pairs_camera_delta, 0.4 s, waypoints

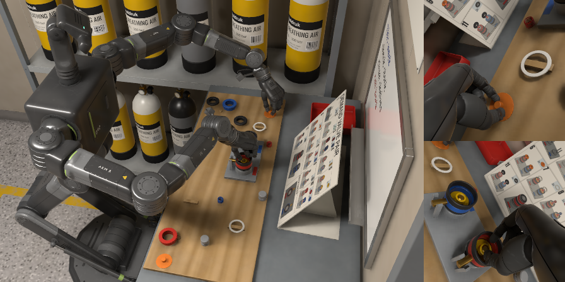R 112 52 1552, 5 71 70, 92 -30 25, 5, tips 15 32 123, 16 61 125, 6 43 72, -10 40 64, -21 39 58. L 234 -122 1807, 5 70 71, -66 -51 55, 3, tips 15 -34 125, 16 -60 126, 6 -43 75, -10 -40 66, -21 -39 60. Base. Camera 2049, -5 -71 -70

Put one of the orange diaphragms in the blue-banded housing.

R: position x=-5 y=-4 z=-14 grip=+10 thumb thumb_x=+0 thumb_y=-7 thumb_z=+1 index index_x=-1 index_y=+8 index_z=+1 middle middle_x=+0 middle_y=+0 middle_z=+2 ring ring_x=+0 ring_y=-1 ring_z=+2 little little_x=+0 little_y=+0 little_z=+2 | L: position x=-2 y=-14 z=-19 rotation rx=+0.1 ry=+0.0 rz=+0.0 grip=-3 thumb thumb_x=+1 thumb_y=-6 thumb_z=-2 index index_x=+1 index_y=+5 index_z=-2 middle middle_x=+0 middle_y=+0 middle_z=-5 ring ring_x=+0 ring_y=+0 ring_z=-4 little little_x=+0 little_y=+0 little_z=-3 | base forward=+0 left=+0 turn_left=+0.0
